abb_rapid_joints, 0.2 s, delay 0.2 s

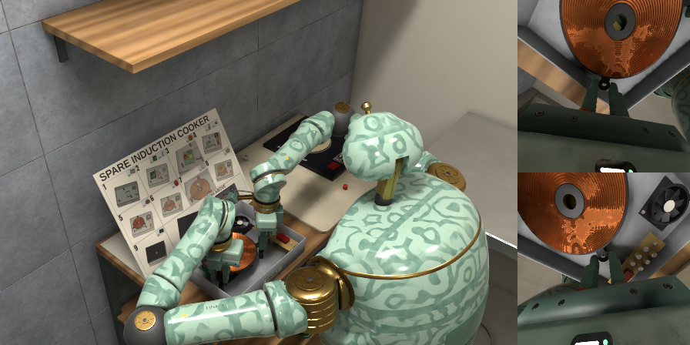R joints 116 3 -96 103 -109 96 21, 401 67 63, 2 4 -100, 75 -66 -2, 19. L joints 94 61 -72 135 -129 121 -24, 392 226 62, 3 -4 -100, -83 -55 0, 19. Torso joints 219. Base. Camera -297 812 1079, 55 -57 -61, -71 -70 1
T_ROB_R: MoveAbsJ [116.4,3.0,-95.8,102.8,-108.9,95.9,21.2], vmax, fine, tool0;
T_ROB_R: g_MoveTo 18.5;
T_ROB_L: MoveAbsJ [94.0,60.5,-71.7,135.4,-128.5,120.6,-23.5], vmax, fine, tool0;
T_ROB_L: g_MoveTo 19.3;
Set_torso [219.5];
Set_base [0.0,0.0,0.0];

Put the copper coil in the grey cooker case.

T_ROB_R: MoveAbsJ [116.3,2.9,-96.0,103.0,-109.0,95.6,21.1], vmax, fine, tool0;
T_ROB_R: g_MoveTo 0.2;
T_ROB_L: MoveAbsJ [93.7,60.6,-71.6,135.1,-128.3,120.2,-23.8], vmax, fine, tool0;
T_ROB_L: g_MoveTo 0.3;
Set_base [0.1,-0.1,0.0];
